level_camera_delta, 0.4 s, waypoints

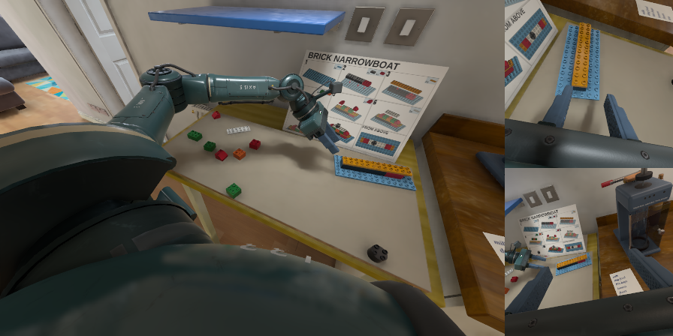R 415 33 -21, 32 38 87, 93 5 -37, 110. L 242 314 393, 71 65 -27, -36 1 -93, 46. Base. Head 41 47. Camera 421, 0 73 68, 100 0 0

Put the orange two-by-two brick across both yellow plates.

R500500500 L357502523500518499500 B500500500 E499500
